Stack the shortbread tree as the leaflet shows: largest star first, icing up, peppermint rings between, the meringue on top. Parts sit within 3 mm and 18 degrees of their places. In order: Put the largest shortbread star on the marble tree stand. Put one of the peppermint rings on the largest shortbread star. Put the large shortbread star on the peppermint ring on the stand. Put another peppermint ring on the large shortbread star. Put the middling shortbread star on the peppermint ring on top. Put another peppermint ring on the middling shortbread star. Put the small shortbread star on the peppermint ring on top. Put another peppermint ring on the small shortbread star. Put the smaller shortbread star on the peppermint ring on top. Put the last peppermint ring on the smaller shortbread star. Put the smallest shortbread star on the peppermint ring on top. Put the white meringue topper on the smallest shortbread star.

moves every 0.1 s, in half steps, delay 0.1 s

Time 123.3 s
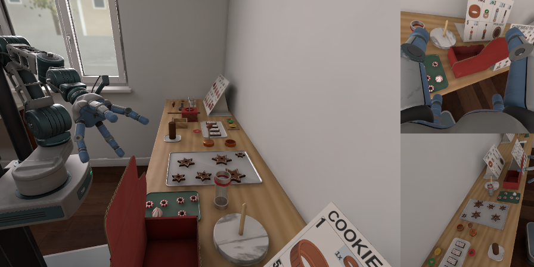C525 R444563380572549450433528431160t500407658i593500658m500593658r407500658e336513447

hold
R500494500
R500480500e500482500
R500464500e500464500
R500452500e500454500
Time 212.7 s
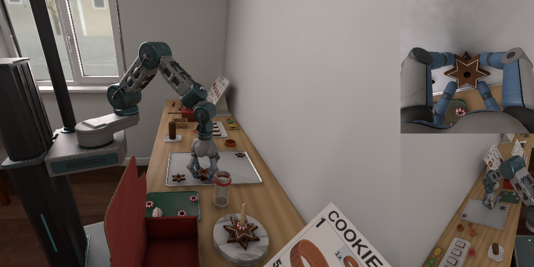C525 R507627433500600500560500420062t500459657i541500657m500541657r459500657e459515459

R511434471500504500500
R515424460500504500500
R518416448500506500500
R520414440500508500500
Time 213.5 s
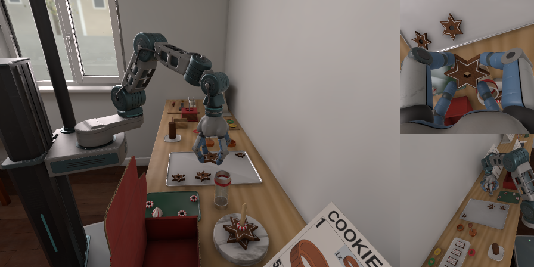C525 R514596413500600500553500415062t500459657i541500657m500541657r459500657e457508454

R536480402500510500500e541532434
R537492398500512500500
R537500397500512500500
R537504393500512498500
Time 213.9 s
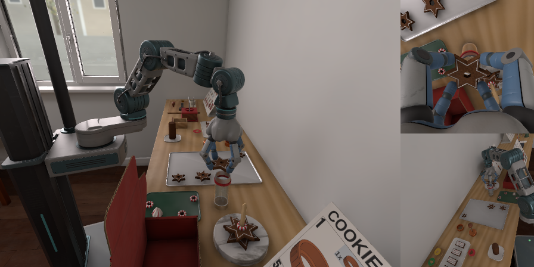C525 R521592393499600500545501411062t500459657i541500657m500541657r459500657e465514440

R537506395498512498500
R536506398498512498500
R536508404498510500500
R530510414500510500500
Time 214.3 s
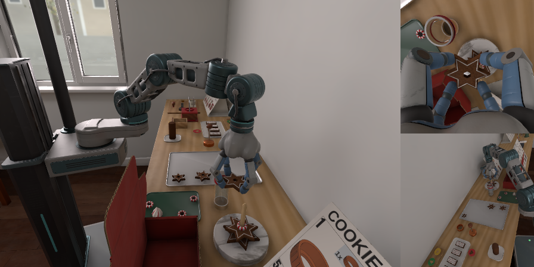C525 R529593371499600500538500407062t500459657i541500657m500541657r459500657e474523421

R522508437
R515504460498504498500
R507502483
hold
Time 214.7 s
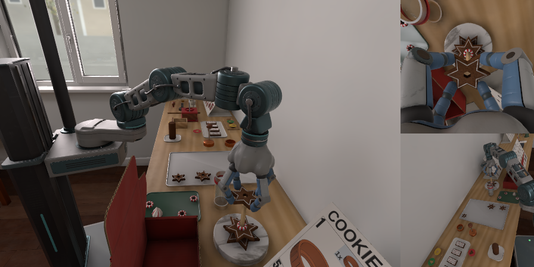C525 R533594359499600500533500406062t500459657i541500657m500541657r459500657e479532407

hold
hold
R502504500
R502510502
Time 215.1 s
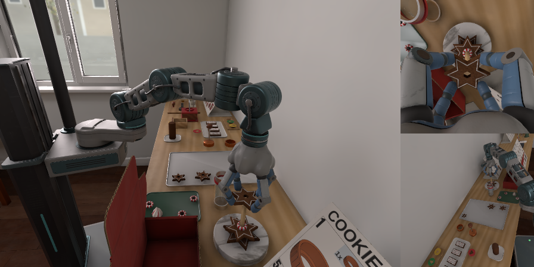C525 R533595359500600500534500406062t500459657i541500657m500541657r459500657e479532407

R502518502
R502520502
R500520500
R500522498
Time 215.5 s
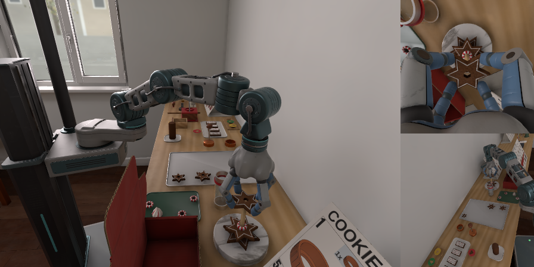C525 R533598359500600500534500406062t500459657i541500657m500541657r459500657e479533407

R500532500
R502542502
R502554502e506522503
R500560500e506526501
